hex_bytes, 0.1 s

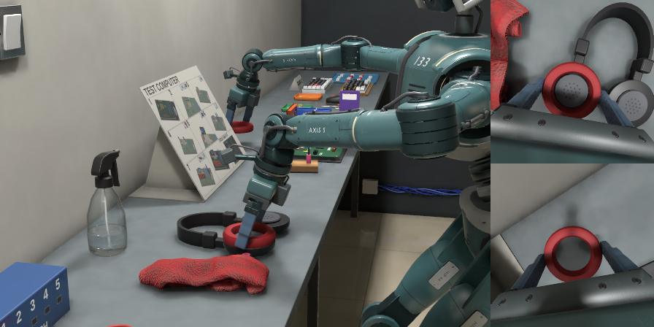R -30 442 2124, -25 96 15, 52 0 86, 99. L 3 471 1263, -31 95 7, 25 1 97, 98. Base. Camera 510, 0 26 97, 100 1 0

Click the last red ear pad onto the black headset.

80080080080080080045D8188017C480080080045D800800800
